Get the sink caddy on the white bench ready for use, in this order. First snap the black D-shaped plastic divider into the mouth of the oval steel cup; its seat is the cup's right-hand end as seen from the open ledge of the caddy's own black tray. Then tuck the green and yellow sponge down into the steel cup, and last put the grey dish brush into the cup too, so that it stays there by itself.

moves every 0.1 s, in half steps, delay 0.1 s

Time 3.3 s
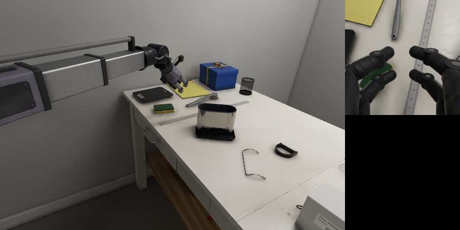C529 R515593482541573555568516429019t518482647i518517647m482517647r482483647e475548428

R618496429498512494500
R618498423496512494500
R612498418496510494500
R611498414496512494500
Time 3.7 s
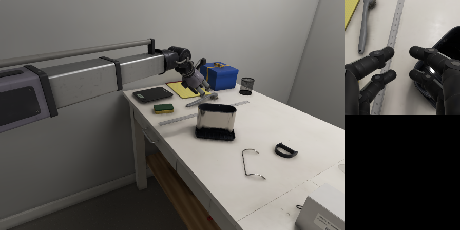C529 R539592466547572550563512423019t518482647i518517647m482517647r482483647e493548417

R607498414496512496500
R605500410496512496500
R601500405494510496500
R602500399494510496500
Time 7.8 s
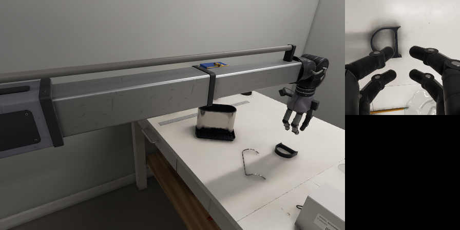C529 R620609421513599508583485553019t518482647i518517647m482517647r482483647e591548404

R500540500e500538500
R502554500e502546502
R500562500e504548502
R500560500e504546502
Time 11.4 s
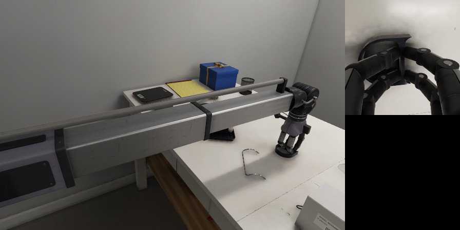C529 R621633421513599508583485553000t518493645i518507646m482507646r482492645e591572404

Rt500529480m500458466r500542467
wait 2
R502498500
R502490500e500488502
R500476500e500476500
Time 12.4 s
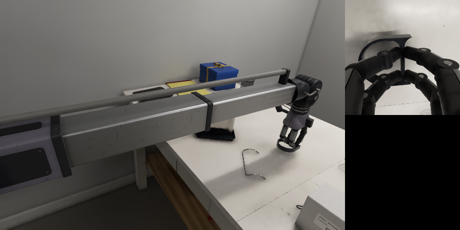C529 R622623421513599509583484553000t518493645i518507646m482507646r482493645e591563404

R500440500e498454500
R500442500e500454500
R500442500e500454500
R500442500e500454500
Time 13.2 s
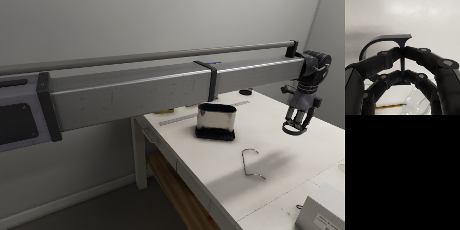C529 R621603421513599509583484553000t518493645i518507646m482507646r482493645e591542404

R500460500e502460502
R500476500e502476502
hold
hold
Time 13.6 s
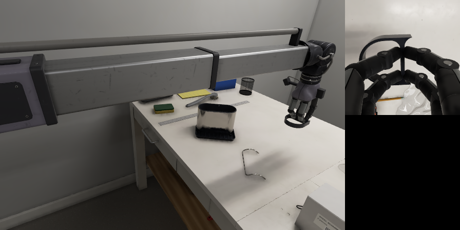C529 R621598421513599508583485553000t518493645i518507646m482507646r482493645e592537404

hold
hold
R494498504500492496500t500528481m500457465r500541468
R487498509501484490500
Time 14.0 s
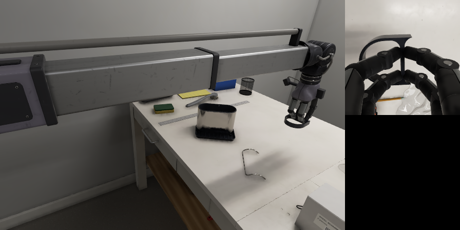C529 R621598421513599509582484555000t518493645i518507646m482507646r482493645e591537404

R472494520503470482500
R460488527504458474500
R449482532503446466500
R441474536501438458500
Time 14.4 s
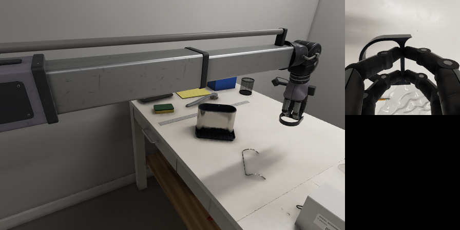C529 R616596425524596514565473571000t518493645i518507646m482507646r482493645e581537404

R433470539497434456500
R433468535495438456500
R433470535489438457500
R429472537485434459500
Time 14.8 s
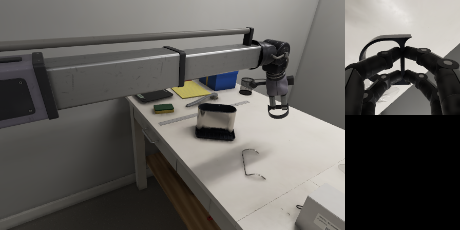C529 R603590434543586528517462591000t518493645i518507646m482507646r482493645e558537404

R429482537476434466500
R429496539470434474500
R433510539465434485500
R437522539460436495500
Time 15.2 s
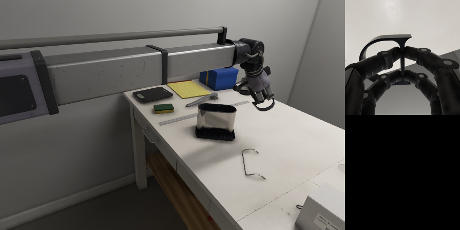C529 R589587442547581534466481592000t518493645i518507646m482507646r482493645e540537405

R437532539456434503500
R439534538455436511500
R441532534459436517500
R442530530460436519500
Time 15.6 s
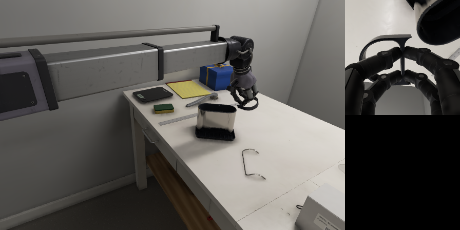C529 R575594449530592526428504570000t518493645i518507646m482507646r482493645e537537416

R440524530462436523500
R442518526466440526500
R450510520472448524500
R461504515478458520500
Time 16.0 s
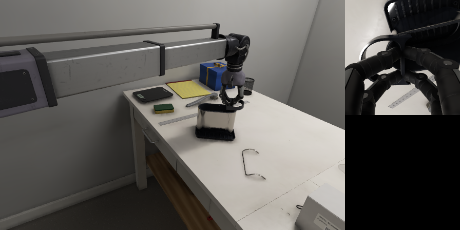C529 R563598455506599509405503531000t518493645i518507646m482507646r482493645e540537431

R473500510485470515500
R483500507491482509500
R492500501498492506500
Rt500528482i500457464m500457464r500541469
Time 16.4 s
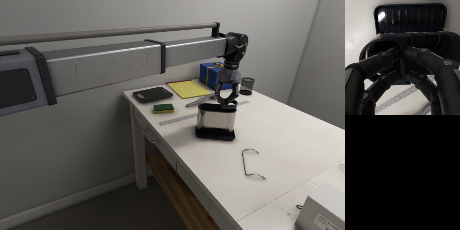C529 R557598456495600500401495512000t518493645i518507646m482507646r482493645e541537439

R500500500500500500500
hold
hold
R502500504
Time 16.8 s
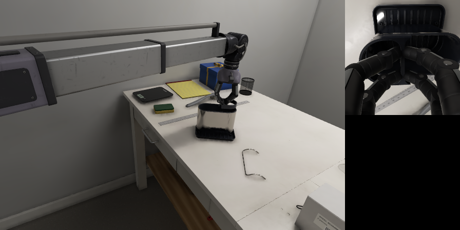C529 R557598456495600500401495512000t518493645i518507646m482507646r482493645e541537439

R501500508
R501500510
R501500508
hold
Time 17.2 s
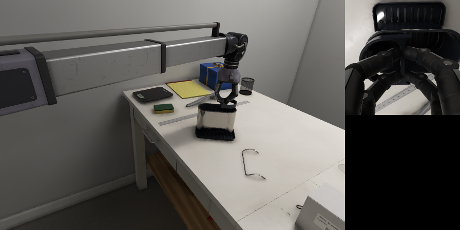C529 R557598458495600500401495512000t518493645i518507646m482507646r482493645e542537441

R500500502
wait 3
R498500500
hold
R498500500
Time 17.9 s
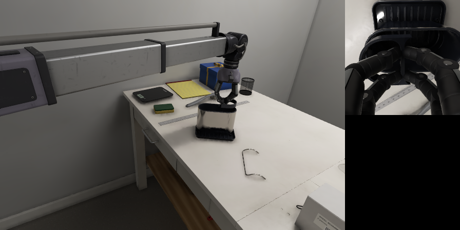C529 R557598458495600500401495512000t518493645i518507646m482507645r482493645e541537441

hold
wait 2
R500502500
R500504500
R500506500
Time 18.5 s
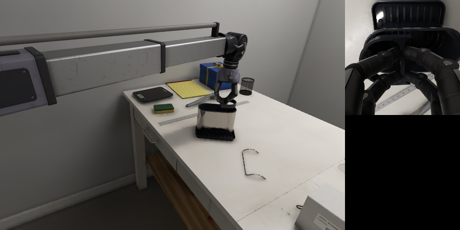C529 R557599458495600500401495512000t518493645i518507646m482507646r482493645e541537441

R500506500
R500508500
R500508500
R500510500
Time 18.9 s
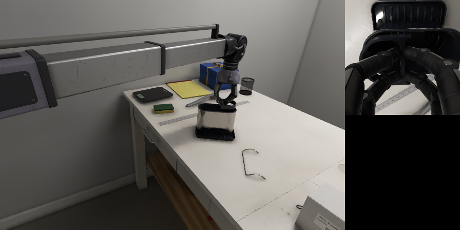C529 R557600458495600500401495512000t518493645i518507646m482507646r482493645e541539441

R500510500
R500510500
R500510500
R500510500
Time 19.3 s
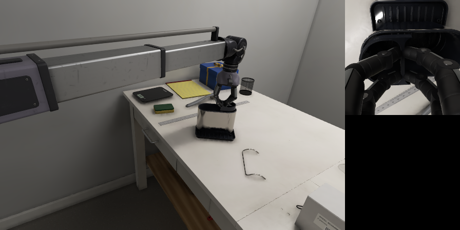C529 R557602458495600500401495512000t518493645i518507646m482507646r482493645e541541441

R500508500
R500506500
R500506500
hold
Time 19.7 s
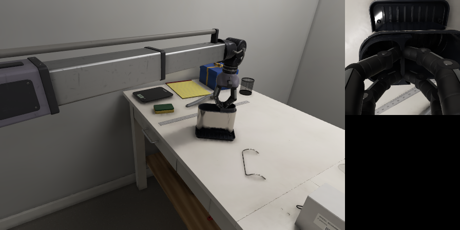C529 R557604458495600500401495512000t518493645i518507646m482507646r482493645e541542441

R500502500
Rt500527483i500456463r500540470
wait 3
R502502500500500502500
hold
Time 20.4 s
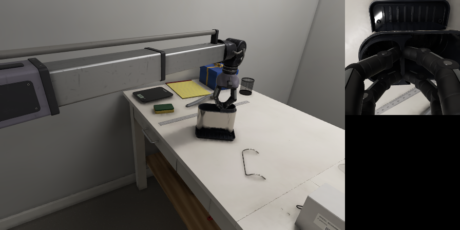C529 R557604458495600500401495512000t518493645i518507646m482507645r482493645e541543441

R504500498500500504500
hold
hold
hold
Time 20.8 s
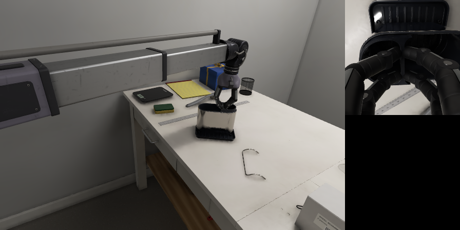C529 R557604458493600500401493512000t518493645i518507646m482507645r482493645e543543441

R500506500
R500518500e498518500
R500530500e498530500
R500532500e498532498
R500522500e498522498
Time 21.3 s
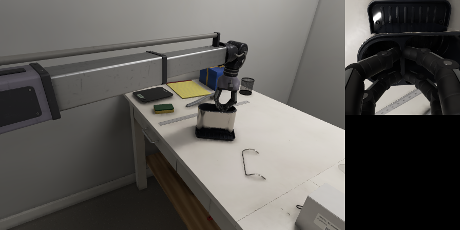C529 R557608458493600500401493512000t518493645i518507646m482507645r482493645e543548441

hold
R500506500500500500500t500529480i500458466m500458466r500541468
hold
hold
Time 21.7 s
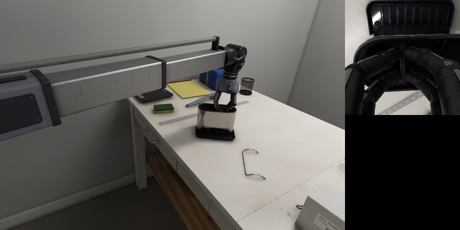C529 R557609458494600500401494512000t518494644i518508645m482507645r482493644e543549441

R502504500500500506500
R502504500501500510500
R502502500501500514500
R502500500503500516500
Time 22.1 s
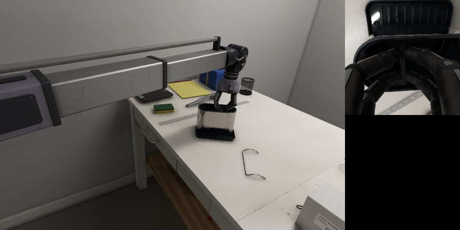C529 R557609458490599501401490512000t518494644i518508645m482507645r482493644e546549441

R502498500503500516500
R502496500503500516500
R502496500501500514500
R502496500501500510500
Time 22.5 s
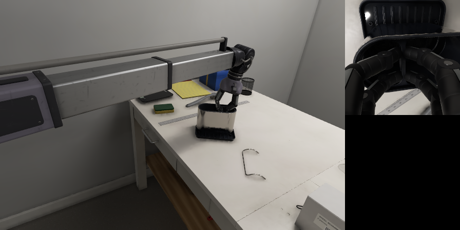C529 R558609458481598502403481512000t518494644i518508646m482508646r482493644e550549440

R500496500502500506500
hold
hold
hold
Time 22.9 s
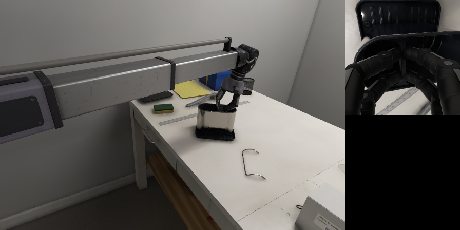C529 R558608458476597503404476511000t518494644i518508646m482508646r482493644e553549440

R500504500
R500510500
R500510500
Rt500527482i500456465r500540469
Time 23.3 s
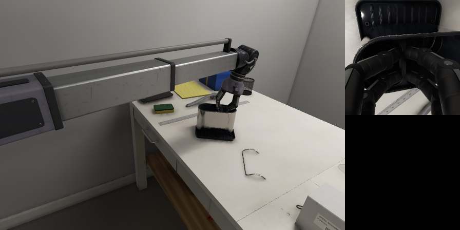C529 R558609458476597503404476511000t518495643i518509646m482508646r482494644e553549440

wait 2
R498504502t500515492i500475486m500475486r500523487
Rt500501500i500499500m500499500r500501500
R496504502t500499500i500501500m500501500r500499500
Rt500498500r500499500
Rt500498500i500500499m500500499r500498500
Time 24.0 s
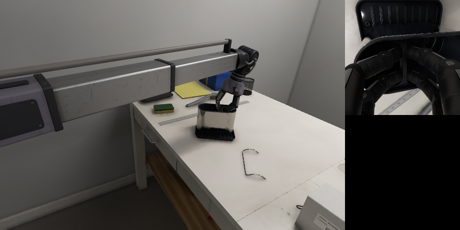C529 R558610458476597503404476511001t518494644i518511647m482511647r482493644e553550440

hold
Rt500499500
hold
Rr500499501
hold
R500498500r500499501
R500490500e500490502
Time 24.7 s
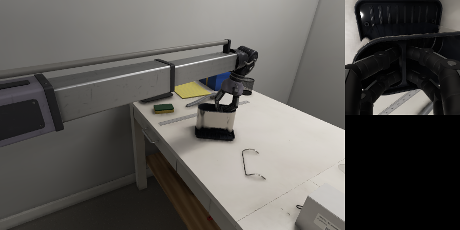C529 R557610458476597503404476511005t518490644i518511646m482511646r482491644e553550440

R500474500t500501499r500499500e500474502
R500456500e502460502
R500446500r500501499e502452500
R500446500t500498502i500503501m500503501r500499501e502452500
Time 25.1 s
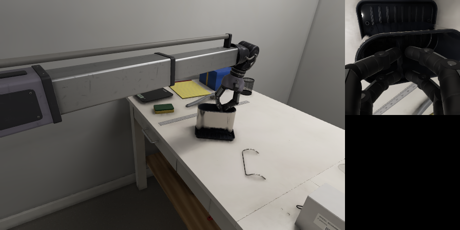C529 R557602458476597503404475511003t518491643i518511646m482511646r482490644e553543440

R500456500t500496503r500497502e498456500
R500472500t500496503m500503501r500496502e498470500
Rt500497501m500502500
Rt500498501i500501500
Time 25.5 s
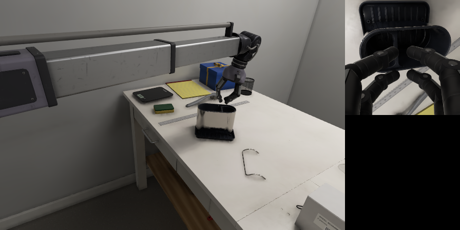C529 R557596458476597503404476511010t518488646i518514647m482514647r482487646e553537440

Rr500498500
Rt500499500
Rt500499500
R498500502500504498500t500494500i500505500m500505500r500495500
R494502504500512496500t500489500i500511500m500511500r500489500
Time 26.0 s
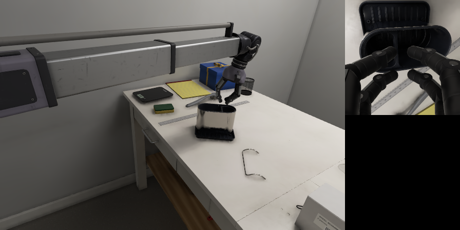C529 R557597458476597503404476512015t518484647i518515647m482515646r482484646e553537440

R487504509501526490500t500485500i500516500m500516500r500485500
R481506515501542482500t500483500i500518500m500518500r500482500
R475506518504558476500t500483500i500519500m500519500r500481500
R470502522508570475500t500482500i500519500m500519500r500481500
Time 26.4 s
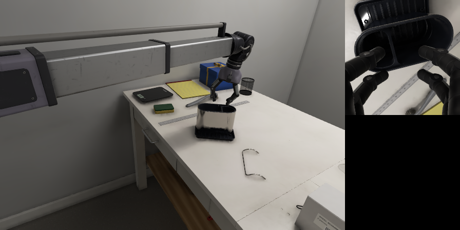C529 R554598461489599509409486538054t518464647i518535647m482535647r482465646e542537439

R468496524516576475500t500484500i500517500m500517500r500483500
R466492526522578476500
R464486521526576480500r500494500
R462482523531576484500
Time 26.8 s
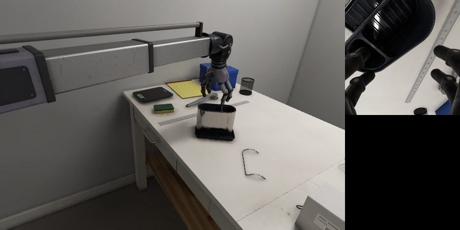C529 R549597466511597520435492575085t518449647i518550647m482550647r482450647e527537436

R460478523535576489500
R456472525539576493500i500501500m500501500
R454470525540572497500
R450470528544572501500
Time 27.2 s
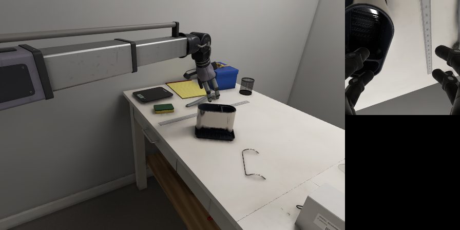C529 R540591472534588533486470594087t518448647i518552647m482552647r482449647e502537433

R448474530546572507500
R443476532547572512500
R443480532545570515500
R441486534545570521500
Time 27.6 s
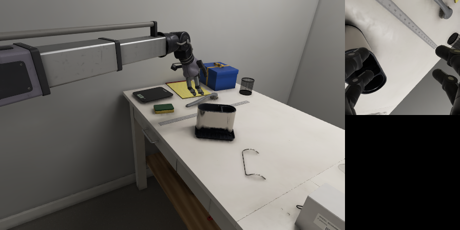C529 R529586478547579539533443575087t518448647i518552647m482552647r482449647e485537435

R441490538542568525500
R443494538540568525500
R441496540538570525500
R441498538538572527500
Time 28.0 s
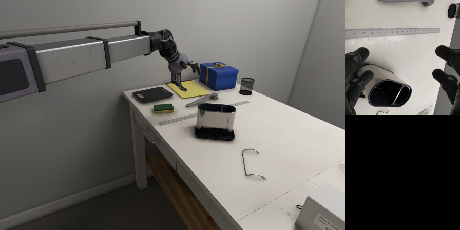C529 R517584486552577537571437531087t518448647i518552647m482552647r482449647e472537442

R443498538538570525500
R443498538538572523500
R441498536538572523500
R443498536541572521500
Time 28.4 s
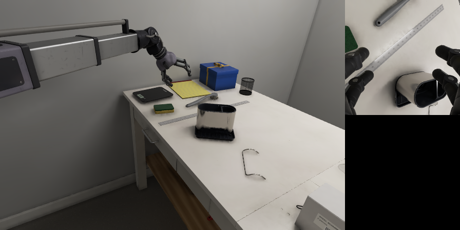C529 R505584494557576531582449475087t518448647i518552647m482552647r482449647e459537453

R445496534541572517500
R443496534543574513500
R443494532543570511500
R443492532543570509500
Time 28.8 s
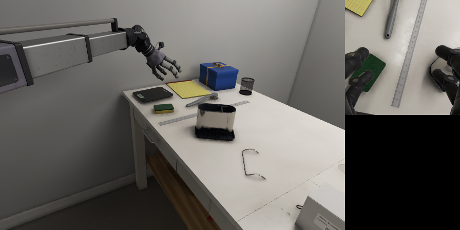C529 R494583501563574523560472425087t518448647i518552647m482552647r482449647e446537463

R450490528542562507500
R458490523536552505500
R469492516528538502500
R479494510518526501500
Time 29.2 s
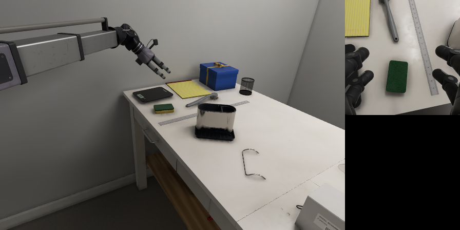C529 R486581505568571517529495404087t518448647i518552647m482552647r482449647e436537471

R490496505510514501500
R496498502
hold
hold
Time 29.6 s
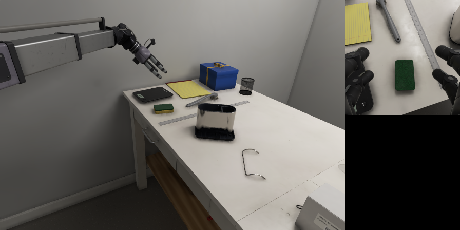C529 R484581506569571516523500403087t518448647i518552647m482552647r482449647e434537472

hold
R500502500
R500510500e502508500
R500520500e502520500
R500534500e500534500
R500544500e502542502
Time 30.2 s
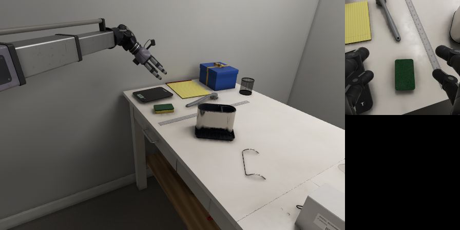C529 R484583506569571516523500403087t518448647i518552647m482552647r482449647e434541472

R500554500e504548502
R500562500e508548503
R500560500e506546502
R500554500e502546502
